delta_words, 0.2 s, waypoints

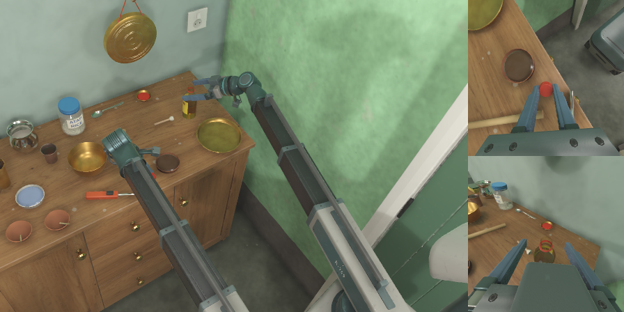R -15 1108 1179, -81 50 30, 35 0 94, 80. L -124 1207 857, 35 92 19, 18 13 -97, 27. Camera 2039, 10 78 62, 99 -13 0

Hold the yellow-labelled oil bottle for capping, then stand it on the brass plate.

R left 1 tipaway 0 L right 10 up 17 tipaway 2 ccw 4 tipright 9 close 27
